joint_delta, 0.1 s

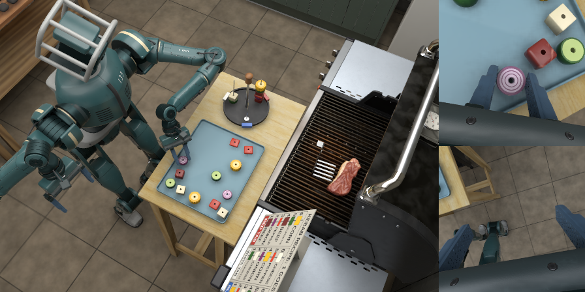R joints 155 82 -105 121 -66 114 -137, 303 -361 285, 29 -1 -96, 0 -100 1, 110. L joints 85 31 -93 127 -130 75 72, 413 11 35, 50 -29 -82, -49 -87 0, 37. Torso joints 413. Base. Camera 943 -515 1453, -27 40 -87, 83 56 0

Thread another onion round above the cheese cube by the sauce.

R500499500500501500501500 L526531526518547507477495 B500500500
